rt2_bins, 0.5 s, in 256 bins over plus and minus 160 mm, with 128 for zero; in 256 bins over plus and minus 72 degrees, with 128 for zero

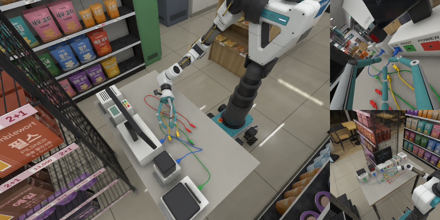R 604 -33 82, 50 83 -24, 13 -35 -93, 24, tips 0 -18 200, 16 9 199, -16 10 199. Base. Camera 831 341 801, -30 -52 -80, -82 56 -6

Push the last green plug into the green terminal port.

0 116 139 130 89 108 160 219 128 128 128 128 128 128 128 128 128 128 128 128
